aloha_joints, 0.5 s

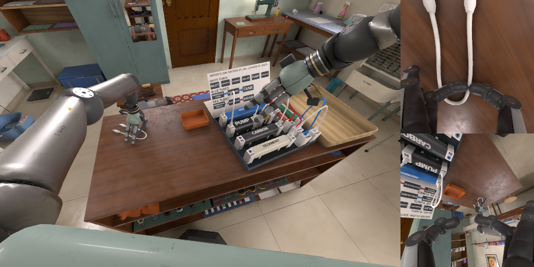R joints 119 58 -99 112 -59 27 5, 541 -144 1179, 20 58 -79, -90 42 7, 24, tips 0 -22 129, 23 103 129, 0 20 131, -23 102 130. L joints 84 23 -122 31 -72 25 -96, 645 402 823, -10 3 -99, 95 -30 -10, 0, tips 0 12 129, 23 -91 138, 0 -6 131, -23 -91 138. Torso joints 754. Base. Head 6 50. Camera 132 7 1475, 63 6 -77, 10 -100 0
[1.467, 0.409, -2.130, 0.542, -1.253, 0.438, -1.669, 0.00, 0.000, 0.012, 0.129, 0.023, -0.091, 0.138, 0.000, -0.006, 0.131, -0.023, -0.091, 0.138, 2.078, 1.009, -1.725, 1.959, -1.027, 0.471, 0.081, 0.19, 0.000, -0.022, 0.129, 0.023, 0.103, 0.129, 0.000, 0.020, 0.131, -0.023, 0.102, 0.130, 0.754, 0.000, 0.000, 0.000, 0.098, 0.881]

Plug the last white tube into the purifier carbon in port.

[1.474, 0.434, -2.107, 0.588, -1.256, 0.407, -1.656, 0.00, 0.000, 0.003, 0.124, 0.023, -0.082, 0.143, 0.000, 0.008, 0.122, -0.023, -0.084, 0.142, 2.078, 1.009, -1.725, 1.959, -1.027, 0.471, 0.081, 0.20, 0.000, -0.022, 0.129, 0.023, 0.102, 0.130, 0.000, 0.020, 0.130, -0.023, 0.102, 0.130, 0.754, 0.000, 0.000, 0.000, 0.097, 0.881]
